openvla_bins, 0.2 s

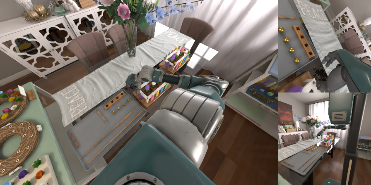R -43 -47 703, 10 35 93, -94 -27 21, 50, tips 15 14 125, 24 80 126, 6 78 125, -9 40 66, -21 39 59. Base. Head -46 60. Camera 754, 0 -49 -87

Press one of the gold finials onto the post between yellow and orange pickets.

112 140 138 119 112 104 95 128 132 128 128 127 128 128 128 128 128 128 128 128 128 128 128 128 128 128 128
